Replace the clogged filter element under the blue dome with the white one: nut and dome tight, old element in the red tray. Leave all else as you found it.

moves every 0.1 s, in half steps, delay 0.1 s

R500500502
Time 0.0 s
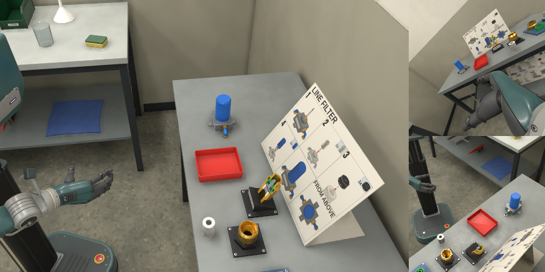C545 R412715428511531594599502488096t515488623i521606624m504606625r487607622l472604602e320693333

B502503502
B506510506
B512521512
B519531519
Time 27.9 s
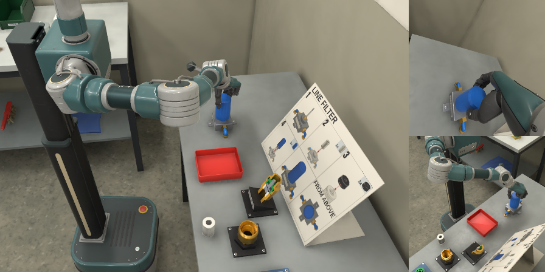C545 R516716512500600500552500585053t515512625i525580626m506581626r490543556l478542551e481639417

R496500502498554500500t500497500i499503500m500503500e508526505
R496500504498574500500t500493500i499508500m500507500r500498503l500498504e513540509
R498500502500590500500t500496500r500499503l500499503
R498500504500604500500t500499500i500502500m500502500r500498506l501498505
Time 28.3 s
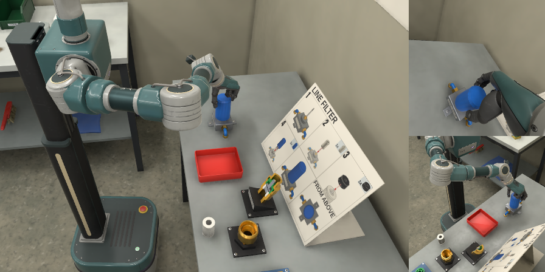C545 R516716512499600500586501551065t515507625i524587626m506587626r490542558l478540553e483644420

R495500506500616500500i500498500m500498500r500500504l501499503
R498500504498620498500t500501500i500497500r500500504
R498500502498622500500t500501500m500498499r500500502l500500502
R496500502498622500500r500500502
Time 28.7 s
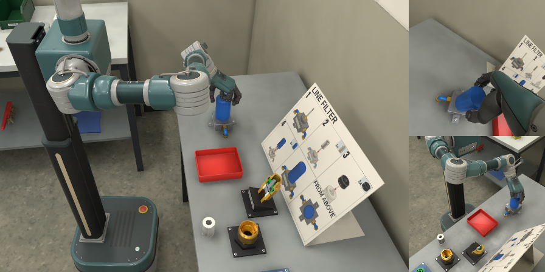C545 R516716512500600502592501460062t515508625i524585626m506585625r490541564l478539557e488646439

R494500501498622502500r500500502l500500502e508516605
R496500502498620502500
R496500502498620502500r500499501l501500502
R496502502498622502500e495528570
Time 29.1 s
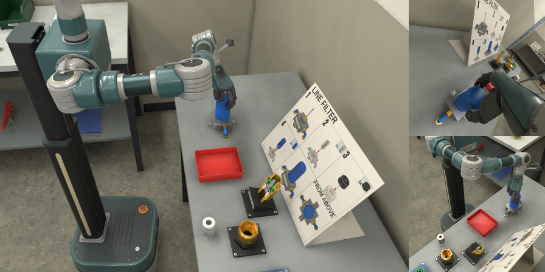C545 R516716512500600501539501408061t515508625i524585626m506585625r490541565l479539559e489651457

R496502502498622502500e492510563
R496500502500620500500e491494549
R496498500500620500500e493496531
R498496500500620500500
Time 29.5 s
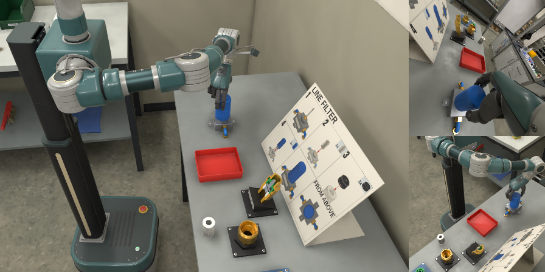C545 R516716513500600500454500411061t515508625i524585626m506585625r490540566l479539560e488652467

R500498500500620500500
R498500498500620500500
R498502496500620500500
R498500496500622500500
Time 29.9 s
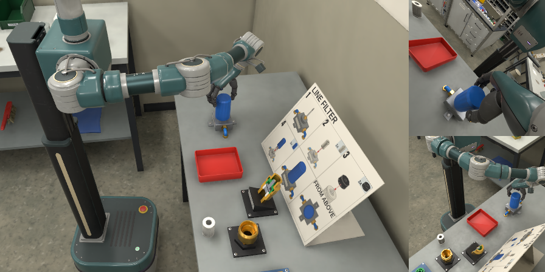C545 R516716513500600499401500488061t515508625i524585626m506585625r490540566l479539560e489657461

R498500498502622498500
R498500498502620498500e500498381
R498500500502606500500
R498498502502564500500
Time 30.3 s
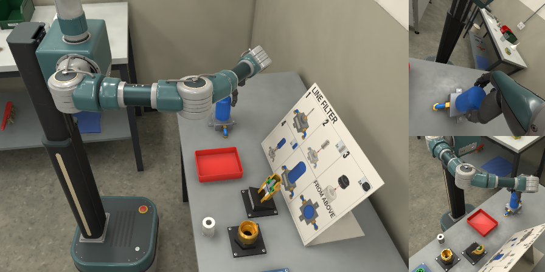C545 R516716512499600499422500562061t515508625i524585626m506585625r490540566l479539560e489657439

hold
hold
hold
hold
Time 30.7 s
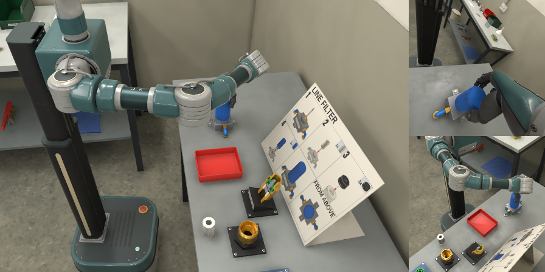C545 R516716513500600500424500565061t515508625i524585626m506585625r490540566l479539560e489656436

R496498500t500501500m500499500
Rt500506500i500494500m500493500
Rt500512500i500489500m500488500
Rt500511500i500488500m500488500
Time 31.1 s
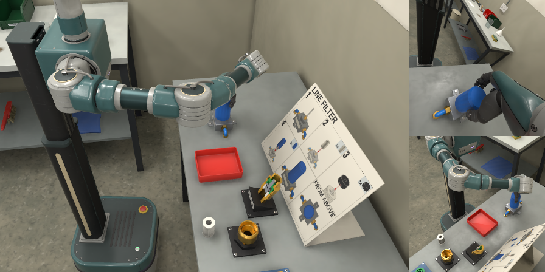C545 R516716512500600500424500565051t515512625i524579626m506579626r490540566l479539560e489656435

R498500502t500502500i500500499m500499500
Rt501519497i499493499m500492498r500500498l500500498
Rt503536491i498486497m500485495r500500497
Rt504543487i498480496m500480493r500500497l501500497
Rr500500497
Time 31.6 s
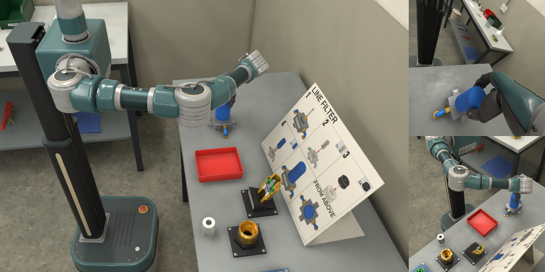C545 R516716512500600500424500565049t515515624i524579625m506579625r490540563l479539558e489656435

R496500504500468500500t504543486i498477495m499476492r500500497l501500497
R496500502500424500500i497477495r500500497
R496500504498394500500r500500497l500500498
R496500504498386500500r500501497l500500498
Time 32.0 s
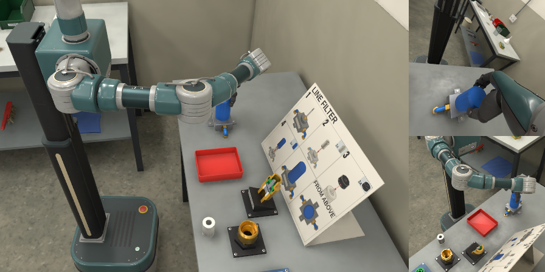C545 R516716512500600501407500536048t516515625i524578625m505578625r490540560l479539555e490657448

R496500502498386500500
R496500502500386500500t501544485m501478493l500501498
R494500501500384500500r499501498
R494500501498384500500
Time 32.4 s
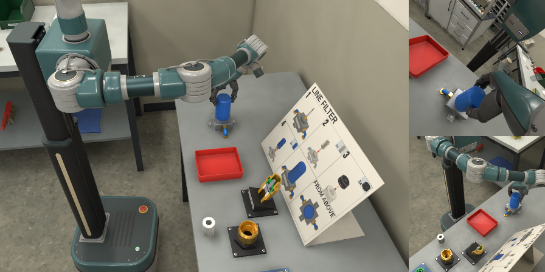C545 R516716512500600501410501457048t518514625i524578625m505577625r490541557l479540552e489655464

R494500501498384500500
R494500501498384500500t500544485r500502499l500501499e498480502
R494500501498384500500e502494480
R496500502498384500500e506504464
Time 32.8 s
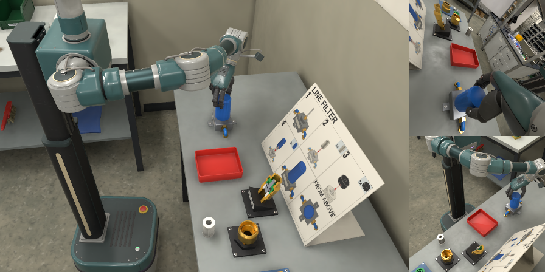C545 R516716512500600500480500402048t518514625i524578625m506577625r490543556l478541551e488651465

R496500502500386500500e507498452
R496500502500386500500e503468448
R496500502500384500500t499543485m500478492e498442443
R494500501500384500500
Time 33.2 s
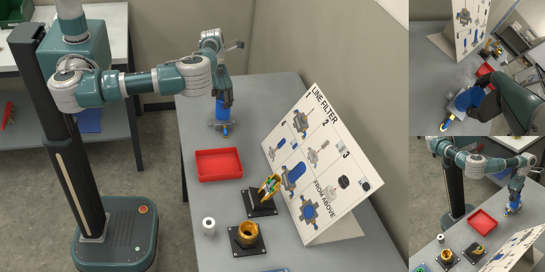C545 R516716512500600500558500419048t517515625i524578625m506578625r490543556l478541551e489645455

R494500499500384500500e496480417
R496500500500384500500
R496500500500384500500
R494500499500384500500
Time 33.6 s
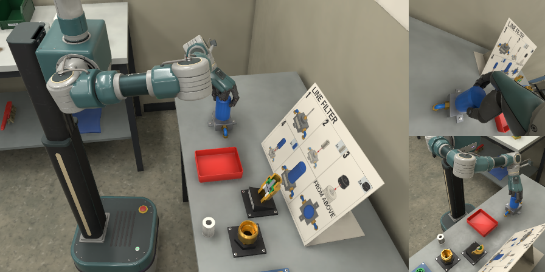C545 R516716513500600500597500477048t515515624i524578625m506578625r490543556l478541551e487641437

R496500500500386500500
R496502500502388500500
R496502500502400500500
R496500498502416502500
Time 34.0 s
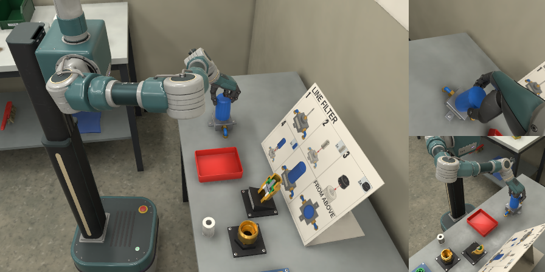C545 R515716512500600499580500560048t514515624i524578625m506579625r490543556l478541551e483641420

R498500500500428502500e490490481
R498498500500440500500
R498494500502466500500
R498490500502488500500
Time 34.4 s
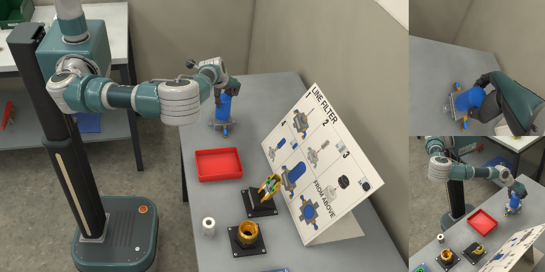C545 R515715512500600500550500587048t513515624i524578625m506579625r490543556l478541551e481640416

Rt505542486m500476492
hold
hold
hold
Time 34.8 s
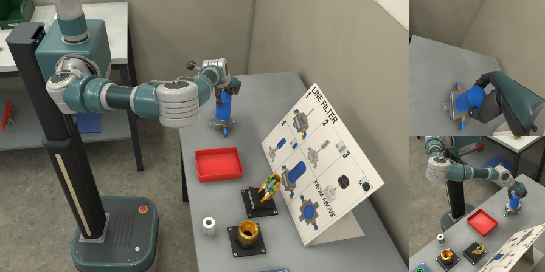C545 R516714512500600500549500587048t514515624i524578625m507579625r490543556l478541551e481640416

R496498502
R496494502
R498486502
R498472502500504500500t506543486m499476492
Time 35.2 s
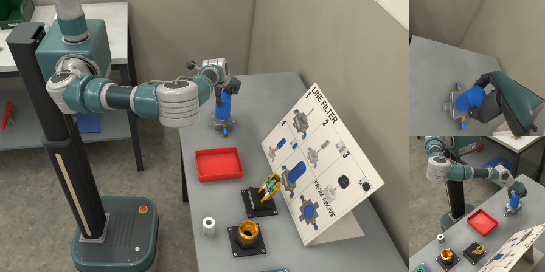C545 R515713512500600500549500587048t514515624i525578625m507579625r490543556l478541551e481639416

R498444504500514500500
R498418504500522500500e484446500
R498406504500528500500e481436508
R497414512500538500500e484438519
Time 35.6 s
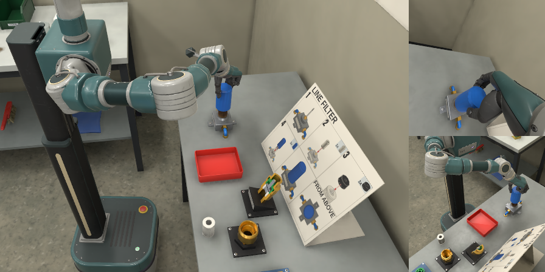C545 R515699512500600500561500580048t516515625i524578625m506578625r490543556l478541551e477629416

R501442532498556500500e504464545
R505468555498570500500e518474580
R509488575500584500500
R511500588500596500500
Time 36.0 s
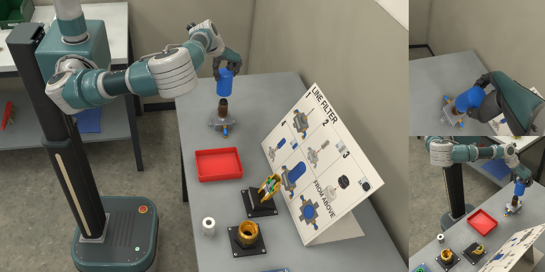C545 R517690524499600500594500535048t516515625i524578625m506578625r490543556l478541551e479622431

R511510596500604500500
R510516598498608498500e516544682
R507536589498600498500e520600663
R506566577498590500500e514642648
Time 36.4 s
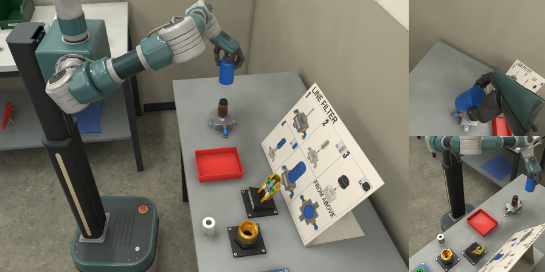C545 R520694541500600500596500471048t516515625i524578625m506578625r490543556l478541551e483629466

R503590553500564500500e505644609
R497602528500534500500e500626556
R497602506500512500500
R496598498
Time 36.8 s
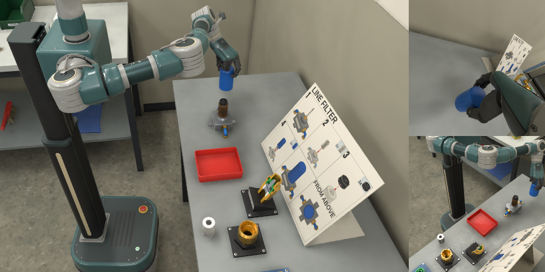C545 R521713548499600500582501443048t516515625i524578625m506578625r490543556l478541551e484654481

R498578498
R496552500e498580500
R498526500e498570498
R498516496
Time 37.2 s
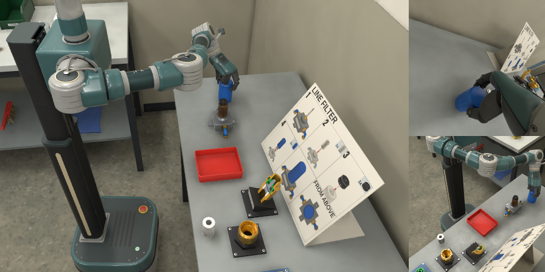C545 R521726548500600500582500443048t516515625i524578625m506578625r490543556l478541551e483667481

R500504498500500498500
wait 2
Rt501532492i498484497m500483495
R498502498t500510499i499495500m500495499
Rt500499500i500501500m500501500
Rt500499500i500502500
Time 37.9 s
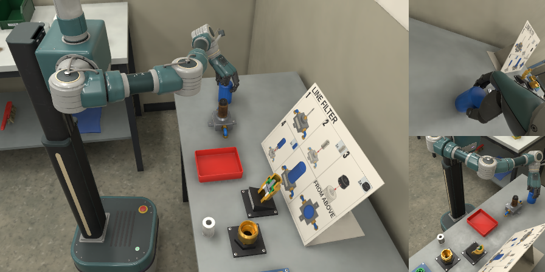C545 R521726548500600500582500443051t516512625i524579626m506579625r490543556l478541551e483667481

Rt500499500i500502500m500502500
R496498500t500499500i500502500m500502500
R496486500t500494499i500505500m500506500r500499502l500499501
R498470498500502500500i500506500m500506500r500498504l500499503
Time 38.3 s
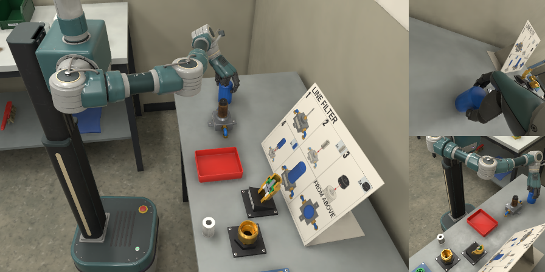C545 R521725548500600500582500443058t516510624i524582626m506582625r490543556l478541551e483667481

R497450494500514500500t499498500i500503500m500503500r500497505
R495438489500530500500t499501501i499500500m501500500r500499506l501499505
R494446479500562500500t499503501l501499504
R495466471500578500500t500502500m500499500r500501503l500500503e484482543
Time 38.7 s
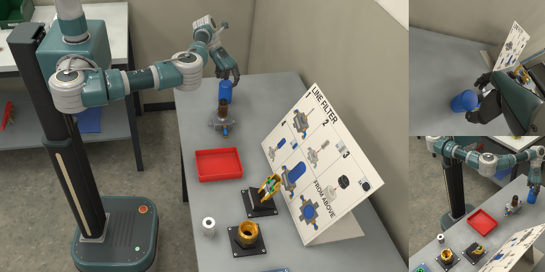C545 R520714545500600501560500420062t515508625i523585626m507585625r490541563l479539557e483662484

R494484477500556500500r500500502l500500502
R497492490498522500500
Rr500499501l501500501
R498500500500500500500r500499501l501500501
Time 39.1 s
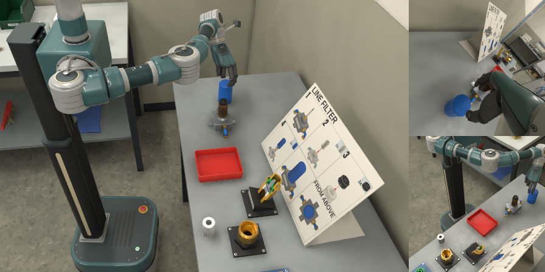C545 R520712543500600500546500411061t515509624i523585626m506585625r490541565l479539558e481660488

hold
R498500498
R497498494
R494494479500502500500e510486481
R492486457500504500500e520474456
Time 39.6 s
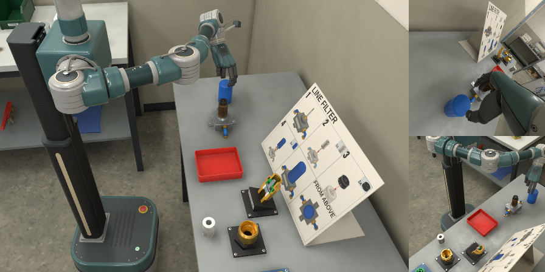C545 R520712542500600500546500411061t515509624i523585626m506585625r490540566l479539559e482660486

R489476425500510500500
R486470402500522500500e527440412
R487474410500554500500e511430447
R488480435500584502500e497440492
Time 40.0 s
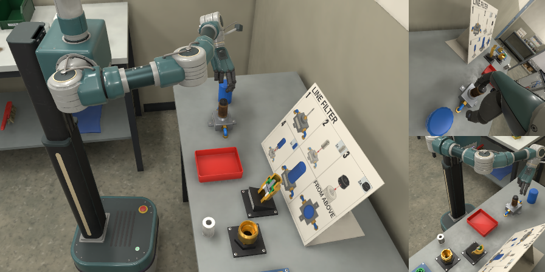C545 R517707523501600501520500402061t515509624i523585626m506585625r490540566l479539559e487649471

R492488461500600502500e490458519
R494494475500604502500e489474525
R496496483500606500500e494492523
R497496486500604500500e499508508
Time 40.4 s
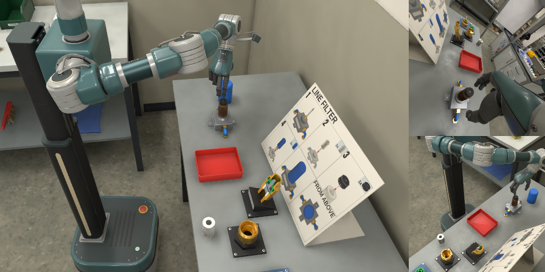C545 R516706518500600500456500410061t515509624i523585626m506585625r490540566l479539559e485642474

R497496486500602500500e507520487
R495500485502602502500e518540460
R495502487502602502500e522552440
R497504488500602502500e517538427
